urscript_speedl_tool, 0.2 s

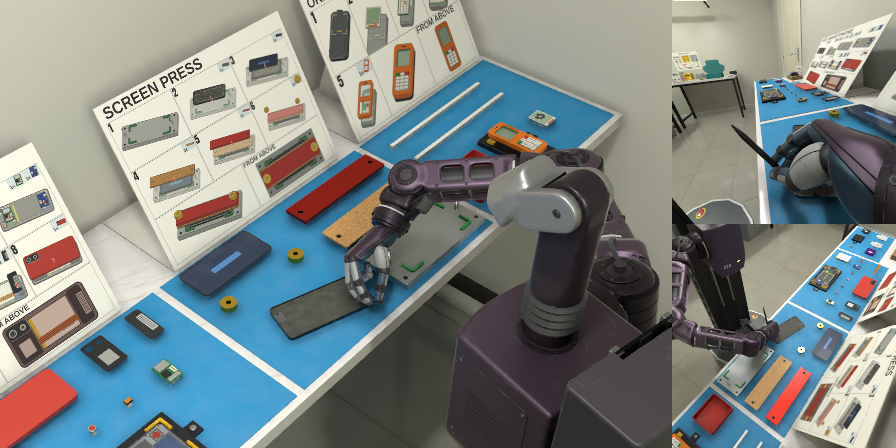R 60 1069 1037, 15 68 -72, -96 -7 -27, 2, tips 14 32 104, 21 47 105, 4 45 104, -8 34 49, -17 32 45. Base. Camera 1105, 0 66 75, 100 0 0

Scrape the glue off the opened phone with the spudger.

speedl(in_tool([-0.032, 0.009, -0.035, 0.00, 0.00, 0.00]), a=5)
rq_move(255)
set_thumb([0.000, 0.000, 0.000])
set_index([0.000, 0.000, 0.000])
set_middle([0.000, 0.000, 0.000])
set_ring([0.000, 0.000, 0.000])
set_little([0.000, 0.000, 0.000])
set_base([0.000, 0.000, 0.00])
